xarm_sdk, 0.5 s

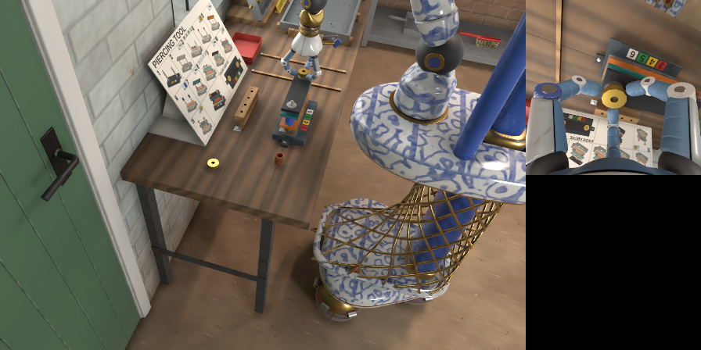R 406 -111 899, 0 0 -100, 17 99 1, 40, tips 0 -28 132, 24 14 132, -24 14 133. Base. Camera 231 1048 1745, 15 -64 -75, -96 -29 5
arm.set_servo_cartesian([406.2, -110.7, 899.2, 179.7, 0.2, 170.1])
arm.set_gripper_position(237)
arm.move_thumb(0.0, -27.9, 132.2)
arm.move_index(23.9, 14.0, 132.0)
arm.move_middle(-24.2, 13.7, 132.9)
base.move(0.0, 0.0, 0.0)

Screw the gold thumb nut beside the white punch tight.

arm.set_servo_cartesian([405.4, -111.9, 900.0, 180.1, 0.5, 230.9])
arm.set_gripper_position(177)
arm.move_thumb(0.0, -22.9, 133.2)
arm.move_index(19.9, 12.0, 133.0)
arm.move_middle(-19.2, 11.7, 132.9)
base.move(0.1, -0.1, 0.0)
